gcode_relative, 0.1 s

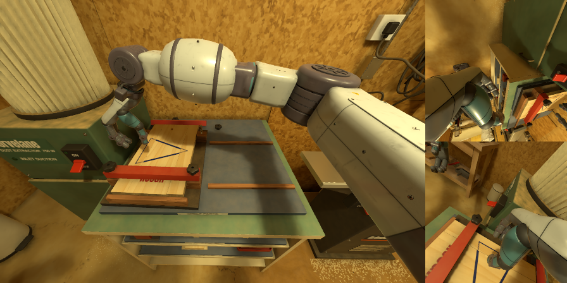R 643 277 936, -1 -17 -98, 6 98 -17, 49, tips 22 23 154, 30 92 155, 6 93 155. L 297 475 911, 51 -86 0, 0 0 100, 45, tips 21 -25 153, 30 -90 154, 6 -90 155. Base. Head 0 40. Camera 258 1 1257, 77 0 -64, 0 -100 0

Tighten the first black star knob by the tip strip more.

T1 G91 G1 X-8.8 Y-21.2 Z2.7 A1.4 B-0.2 C0.0 S44.5
T1 M100 (thumb) 0.0 -5.5 1.0
T1 M100 (index) 1.0 2.1 1.0
T1 M100 (middle) 0.0 0.2 1.0
T2 G91 G1 X0.0 Y0.0 Z0.0 A0.0 B0.0 C0.0 S45.3
